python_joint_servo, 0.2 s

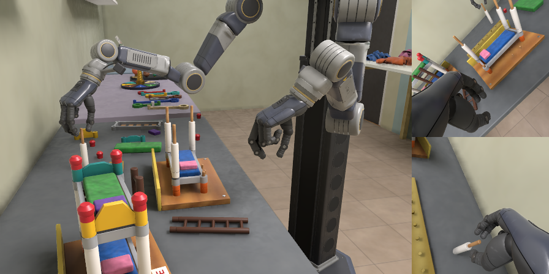R joints 17 45 -14 63 24 -71 -21, 657 -242 128, 0 0 -100, 96 29 0, 28, tips 15 25 124, 24 68 126, 6 69 126, -10 41 66, -21 39 60. L joints 36 -1 -13 124 32 -101 -48, 364 218 132, 0 0 -100, -81 59 0, 25, tips 15 -27 124, 23 -67 126, 7 -67 125, -10 -40 66, -21 -39 59. Torso joints 579. Base. Camera 929 761 426, -55 -78 -32, -82 58 -1
right.servo_j([0.300, 0.782, -0.250, 1.094, 0.411, -1.243, -0.366])
right.gripper.move(0.028)
right.move_thumb(0.015, 0.025, 0.124)
right.move_index(0.024, 0.068, 0.126)
right.move_middle(0.006, 0.069, 0.126)
right.move_ring(-0.010, 0.041, 0.066)
right.move_little(-0.021, 0.039, 0.060)
left.servo_j([0.634, -0.009, -0.219, 2.159, 0.557, -1.758, -0.830])
left.gripper.move(0.025)
left.move_thumb(0.015, -0.027, 0.124)
left.move_index(0.023, -0.067, 0.126)
left.move_middle(0.007, -0.067, 0.125)
left.move_ring(-0.010, -0.040, 0.066)
left.move_little(-0.021, -0.039, 0.059)
torso.move(0.579)
base.move(0.000, 0.000, 0.000)

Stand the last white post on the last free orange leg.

right.servo_j([0.307, 0.757, -0.284, 1.042, 0.417, -1.170, -0.375])
right.move_middle(0.006, 0.068, 0.126)
left.servo_j([0.635, -0.010, -0.219, 2.158, 0.557, -1.757, -0.831])
left.move_index(0.024, -0.068, 0.126)
left.move_little(-0.021, -0.040, 0.059)
